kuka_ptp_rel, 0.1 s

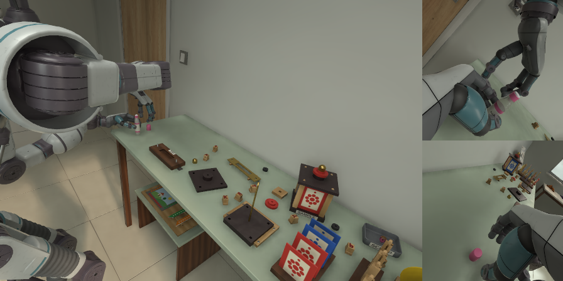R joints 105 -11 -103 57 -99 112 -14, 709 183 89, 0 0 -100, -14 -99 0, 58, tips 21 18 153, 34 97 155, 9 97 154. L joints 17 14 10 105 85 -53 16, 637 189 57, 16 -97 -17, -99 -17 1, 20, tips 22 -37 153, 33 -77 154, 10 -78 154. Torso joints 481. Base. Camera -214 -753 649, 78 41 -47, 51 -86 10

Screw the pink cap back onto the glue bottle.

R: PTP_REL {A1 -0.88, A2 -0.18, A3 0.01, A4 -1.20, A5 -1.05, A6 -0.46, A7 -0.81}
R: GRIP(46.7)
R: SET_thumb({thumb_x 0.0, thumb_y 1.0, thumb_z 0.0})
R: SET_index({index_x 0.0, index_y -1.4, index_z 0.0})
R: SET_middle({middle_x 0.0, middle_y -1.3, middle_z 0.0})
L: GRIP(5.9)
